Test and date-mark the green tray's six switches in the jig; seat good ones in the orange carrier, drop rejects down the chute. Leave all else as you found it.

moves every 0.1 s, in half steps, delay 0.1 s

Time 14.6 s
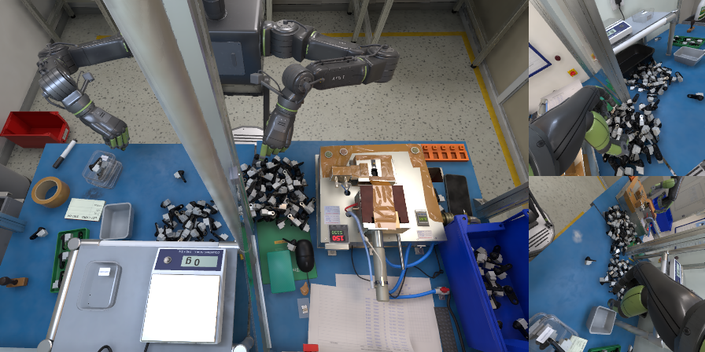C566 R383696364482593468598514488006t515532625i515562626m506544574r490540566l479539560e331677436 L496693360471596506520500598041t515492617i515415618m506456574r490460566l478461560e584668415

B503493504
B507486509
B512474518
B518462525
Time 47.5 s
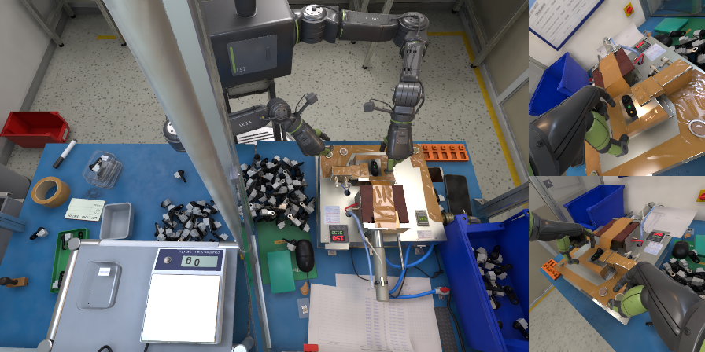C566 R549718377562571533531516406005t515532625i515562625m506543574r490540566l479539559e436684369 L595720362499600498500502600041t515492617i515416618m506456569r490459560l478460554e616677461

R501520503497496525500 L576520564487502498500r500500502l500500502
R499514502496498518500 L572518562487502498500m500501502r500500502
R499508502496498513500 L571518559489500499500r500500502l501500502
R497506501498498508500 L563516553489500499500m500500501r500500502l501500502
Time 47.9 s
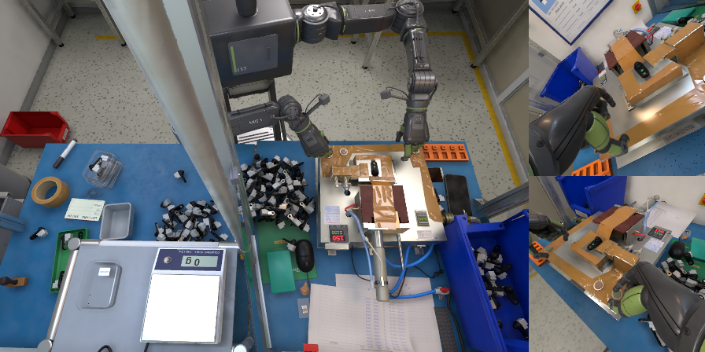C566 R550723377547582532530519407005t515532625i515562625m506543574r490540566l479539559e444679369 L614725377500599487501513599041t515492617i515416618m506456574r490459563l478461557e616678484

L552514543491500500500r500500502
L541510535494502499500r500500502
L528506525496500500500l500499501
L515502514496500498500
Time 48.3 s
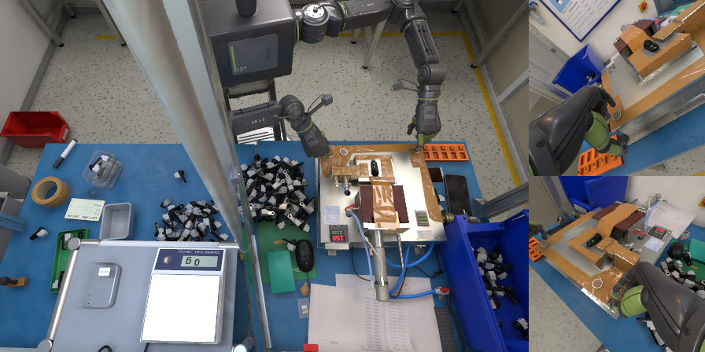C566 R550724377545583532531520407005t515532625i515562625m506543574r490540566l479539559e444679369 L625728384500598481501519598041t515492617i515416618m506456574r490459565l479462559e614678491

hold
L498498504500500500500
hold
L497496501
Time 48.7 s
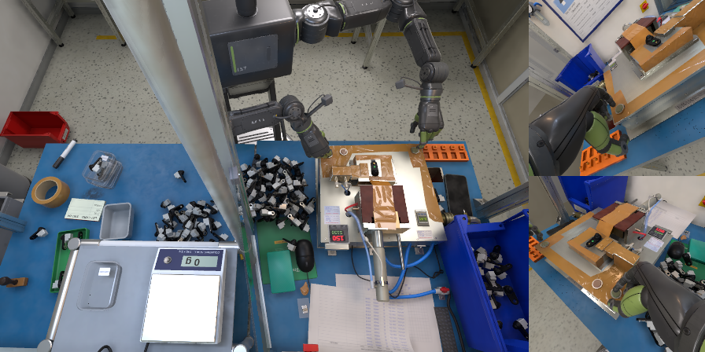C566 R550724377545583532531520407005t515532625i515562625m506543574r490540566l479539559e444679369 L627729386500598480501520598041t515492617i515416618m506456574r490459566l479461559e614678493

L497496501
hold
R497504501 L497504501
R499518502 L497518501
R499526502 L496526503
R496524503 L496522503
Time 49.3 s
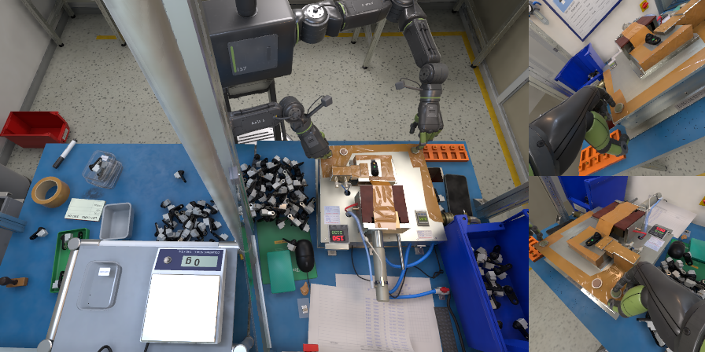C566 R550726377545583532531520407005t515532625i515562625m506543574r490540566l479539559e444680369 L627731386500598480501520598041t515492617i515416618m506456574r490459566l479461559e614678492

R496514503 L497512501
L496510503i501499500
R497506501501500503500
hold
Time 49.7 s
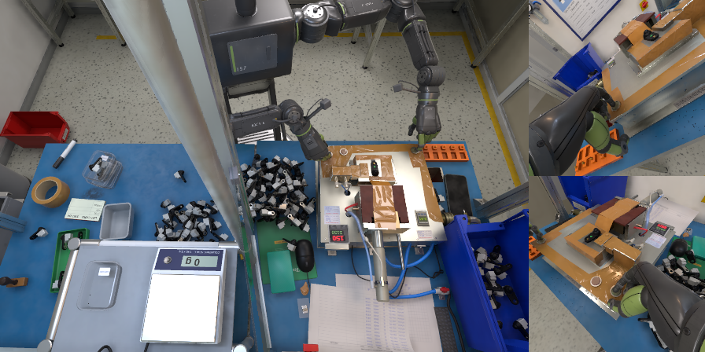C566 R550729377545583532531519407005t515532625i516561625m506543574r490540566l479539559e444682369 L627733386500598478501522598041t515492617i514415617m506456574r490459566l479461559e614678492

Ri499502501
hold
Ri499503501
Ri499504501 Li500500502
hold
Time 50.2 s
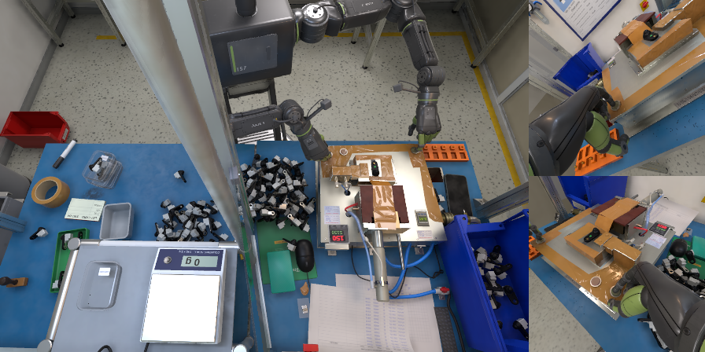C566 R550729377545583532531519407004t515532625i516560625m506543574r490540566l479539559e444682369 L627733386500598478501522598041t515492617i515415616m506456574r490459566l479461559e614678492

hold
Ri498504501
Ri498504501
Ri498505501 Li501499501
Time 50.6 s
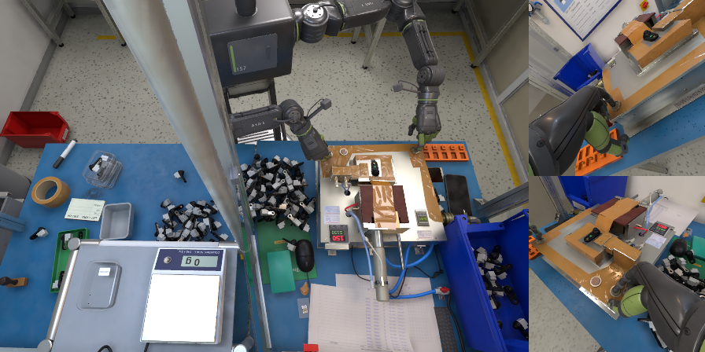C566 R550729377545583532531519407005t515532625i516560625m506543574r490540566l479539559e444682369 L627733386500598478501522598041t515492617i515415617m506456574r490459566l479461559e614678492

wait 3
Ri498505501
Ri498506501
hold
hold
R497490501 L496492500
R501474503e509476500 L496476500
R523470507 L496466500
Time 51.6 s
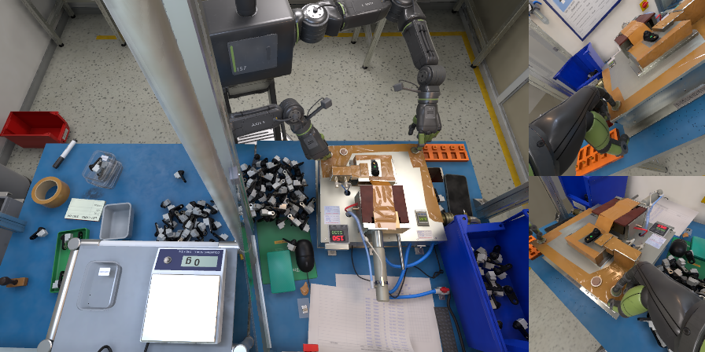C566 R550727377544584532531520407006t515532625i515564626m506543575r490540566l479539559e444682369 L627732386500598479501521598041t515492617i515414618m506456574r490459566l479461559e614678492

R548476512i500498500 L496466503i500501500
R555488516i500496499 L498478504i499501499
R550504516i501496499
R531516509
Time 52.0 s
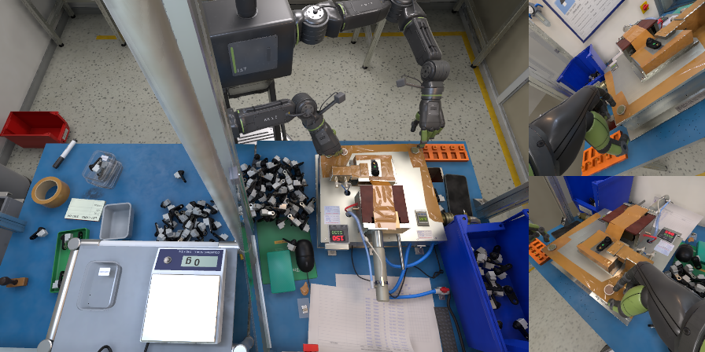C566 R561725379544584533531520407006t515532625i515562626m506543575r490540566l479539559e456679372 L627727386500598480501520598041t515492617i515415618m506456574r490459566l479461559e614679493

R510524503 L496496500
R498522499
R497516501
R496510503
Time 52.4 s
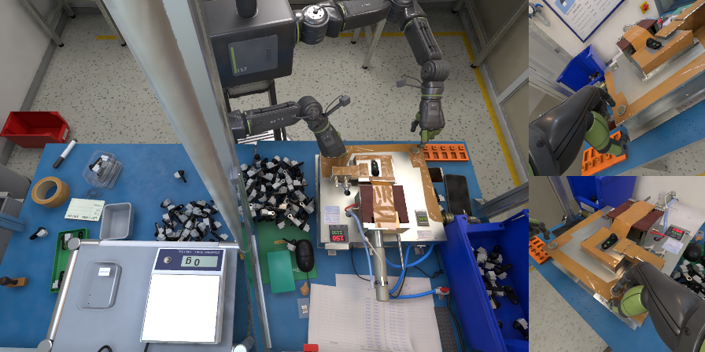C566 R563729379544583533531520407005t515532625i516561625m506543575r490540566l479539559e457682373 L627727386500598480501520598041t515492617i515415617m506456574r490459566l479461559e614679493

Ri499501500
hold
hold
Ri498502501
Ri498503501
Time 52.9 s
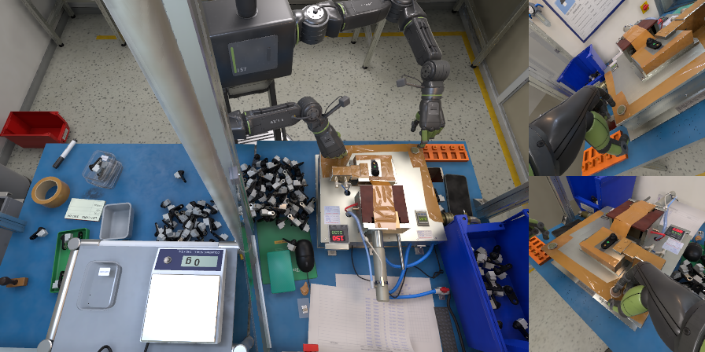C566 R563729379545583532531519407004t515532625i516560625m506543575r490540566l479539559e457682373 L627727386500598480501520598041t515492617i515415617m506456574r490459566l479461559e614679493

hold
Ri499504501
R496504505 L496494500
R496490505 L483484489503500499500
R496470505e506476501 L468470478504500500500
R494450499i499503501 L451458463507500499500
R490438497i500499500 L438454454509500500500
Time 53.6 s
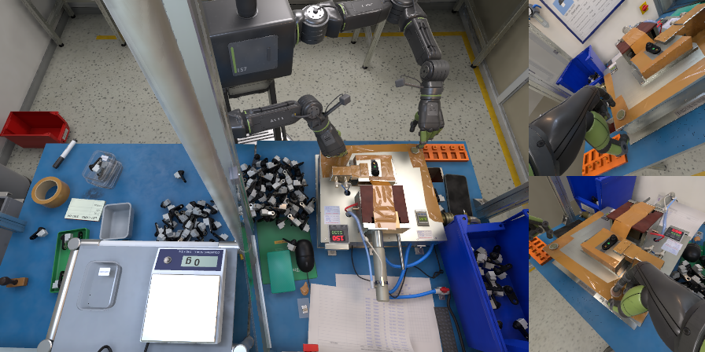C566 R563725379544584532531520407006t515532625i515563626m506543575r490540566l479539559e457678373 L623723383500598482501518598041t515492617i515415617m506456574r490459566l479461559e615679488

R487440496 L426462446511500501500
R489446495 L422474442513500500500e510492420
R491460496e501482503 L419482438513500500500e507486412
R492472498e497484501 L419486438512500499500
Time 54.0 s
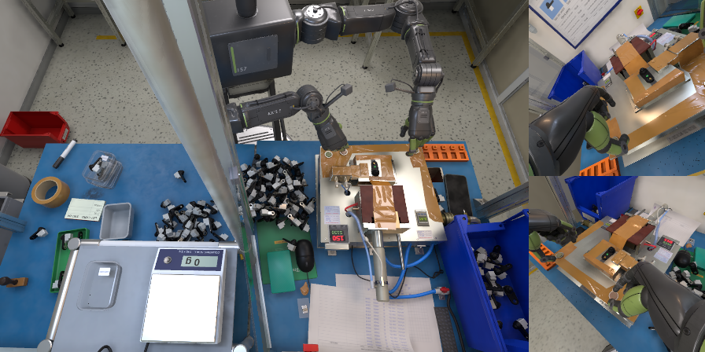C566 R561714378544584533531520407006t515532625i515562626m506543575r490540566l479539559e456674372 L609717373500600490501510600041t515492617i515415617m506456574r490459566l479461559e617678477

R495488502 L423490443512500499500
L424490445511500501500
L436500453509500500500
L452514466507500499500
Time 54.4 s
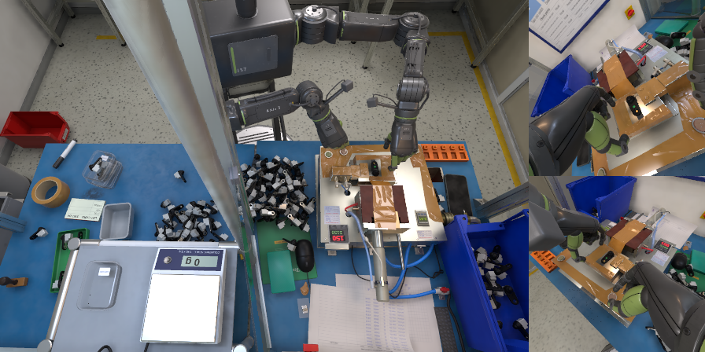C566 R561711378544584533531520407006t515532625i515562626m506543575r490540566l479539559e455671373 L592715360500600499501501600041t515492617i515415617m506456574r490459566l479461559e615676457

L473524482
L489528495e498504490
L496526503500500500500e499502497
L498520504
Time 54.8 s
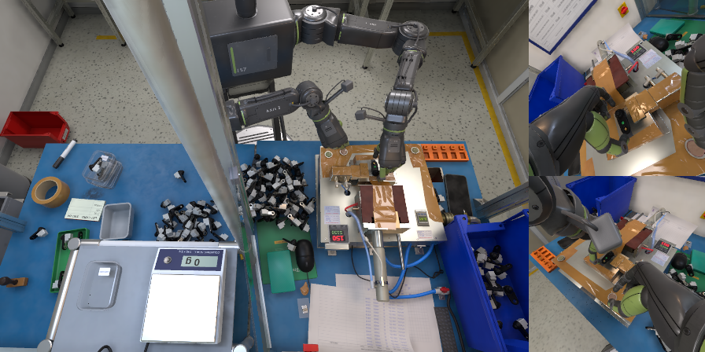C566 R561711378544584533531520407006t515532625i515562626m506543575r490540566l479539559e455671373 L586720355500600503501497600041t515492617i515415617m506456574r490459566l479461559e613676449

L496512503
L497506501
L497506501
Li501498501
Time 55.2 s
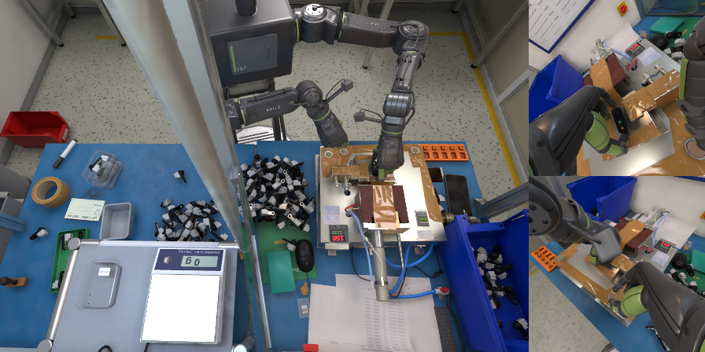C566 R561711378544584532531520407006t515532625i515562626m506543575r490540566l479539559e455671372 L586722355500600502501498600040t515492617i515416617m506456574r490459566l479461559e614677449

Lt500499500
hold
R493486501 Lt500495493i501504493
R483468498497496501500 L496508503
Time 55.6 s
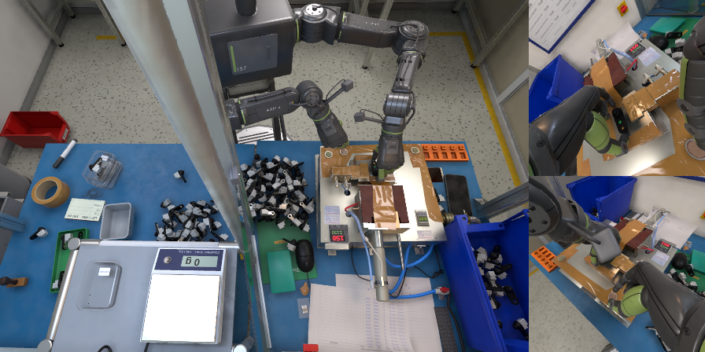C566 R561711378544584533531520407006t515532625i515562626m506543575r490540566l479539559e455671372 L586722355500600502501498600040t515491616i515417617m506456574r490459566l479461559e614677449

R461460494496488503500 Lt500495493i500504493
R432466494493480505500 L497502501t500501502i500504496
R409474491489474508500
R399480489491472509500 L497500501i501504499
